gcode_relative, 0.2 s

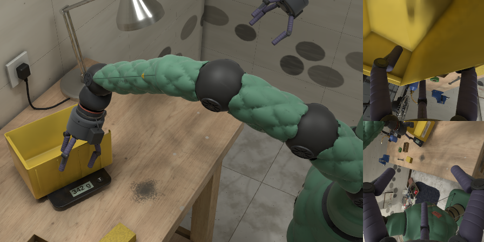R 435 -174 325, 44 73 -53, 65 -66 -37, 102. L 714 321 107, 18 39 -90, -79 -49 -37, 83. Camera 81 955 1073, 33 -65 -69, -88 -48 3

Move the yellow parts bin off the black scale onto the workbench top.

T2 G91 G1 X0.3 Y-0.6 Z0.2 A0.0 B0.1 C0.0 S52.1
